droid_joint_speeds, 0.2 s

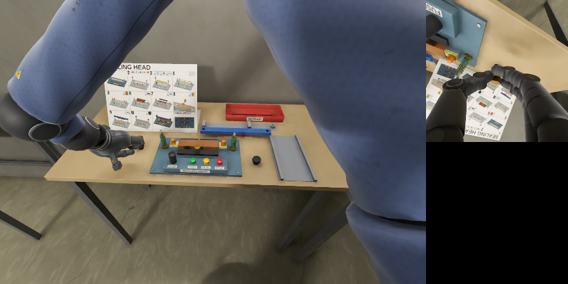R joints 126 -16 -113 114 -70 -10 111, 622 261 99, 61 -1 -79, -23 96 -19, 4, tips 0 -19 176, 15 -2 173, -15 19 178. Torso joints 601. Base. Head -4 43. Camera 138 -6 572, 72 -5 -69, -7 -100 0

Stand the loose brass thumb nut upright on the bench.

[-0.08, -0.04, -0.07, -0.01, 0.01, -0.08, 0.03, 1.00, 0.000, 0.000, 0.000, 0.000, 0.000, 0.000, 0.000, 0.000, 0.000, 0.000, 0.000, 0.000, 0.00, 0.00, 0.00]
